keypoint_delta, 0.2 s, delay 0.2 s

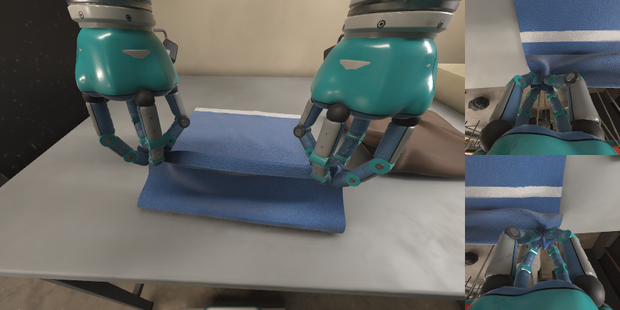R 110 148 131, -2 99 -17, 61 -12 -78, 9, tips 0 -12 118, 10 0 123, 0 11 123, -9 0 123. L -100 146 159, -3 98 -18, 80 13 59, 9, tips 0 12 119, 10 0 123, 0 -10 122, -8 0 123. Base. Head 0 43. Camera 1047, 0 68 73, 100 0 0

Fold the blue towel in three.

R506518541499491455488489470t500513491i467500472m500467472r535500471 L505518541487492459501490470t500485490i468500473m500533473r533500471 B500500500
